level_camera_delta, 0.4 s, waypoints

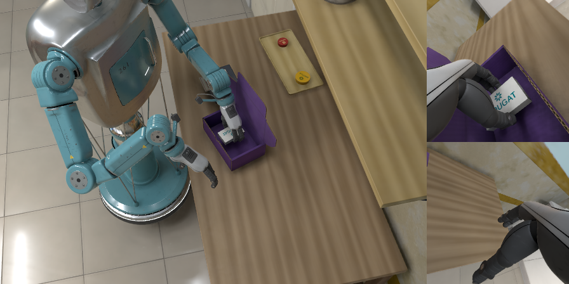R -91 1277 680, 0 100 0, 87 0 -48, 96, tips 15 -12 123, 21 106 124, 4 106 125. L 18 1477 955, 0 100 1, -55 -1 84, 49, tips 15 -10 125, 21 -74 125, 4 -74 125. Base. Camera 1543, -3 85 53, 100 3 0

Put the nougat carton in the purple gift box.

R500500500 L499546501499500500485t500491500i501505499m500503499 B500500500
